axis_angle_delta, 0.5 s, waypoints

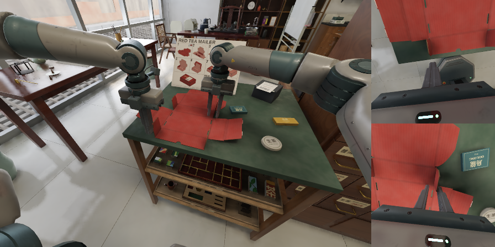R 686 9 35, 1 0 -100, -10 -99 0, 28. L 483 237 68, 0 0 -100, -10 -100 0, 0. Base. Head 13 41. Camera 138 20 432, 74 17 -65, 22 -98 0

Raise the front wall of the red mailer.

right position: -1.4 7.6 -0.2; rotation: 0.06 1.00 0.00 2.6; gripper: 10.5
left position: 0.8 0.1 -0.3
base: 0.0 0.0 0.0
head: 0.1 0.1
